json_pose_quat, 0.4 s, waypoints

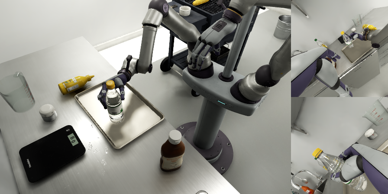R 687 -159 141, 50 86 0, 86 -50 0, 56, tips 21 24 140, 27 97 142, 5 96 143, -16 95 137. L 390 42 288, 0 0 -100, -97 23 0, 106, tips 17 12 136, 28 -115 137, 5 -116 138, -18 -116 134. Camera 1025 349 768, -49 -49 -72, -70 72 -1
{"right": {"position": [0.687, -0.159, 0.141], "rotation": [0.354, -0.613, -0.351, -0.613], "gripper": 0.056, "thumb": [0.021, 0.024, 0.140], "index": [0.027, 0.097, 0.142], "middle": [0.005, 0.096, 0.143], "ring": [-0.016, 0.095, 0.137]}, "left": {"position": [0.390, 0.042, 0.288], "rotation": [0.000, 0.620, -0.785, 0.000], "gripper": 0.106, "thumb": [0.017, 0.012, 0.136], "index": [0.028, -0.115, 0.137], "middle": [0.005, -0.116, 0.138], "ring": [-0.018, -0.116, 0.134]}}

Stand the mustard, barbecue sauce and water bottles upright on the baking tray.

{"right": {"position": [0.688, -0.159, 0.139], "gripper": 0.041, "thumb": [0.021, 0.046, 0.135], "index": [0.026, 0.088, 0.142], "middle": [0.005, 0.091, 0.143], "ring": [-0.015, 0.087, 0.136]}}
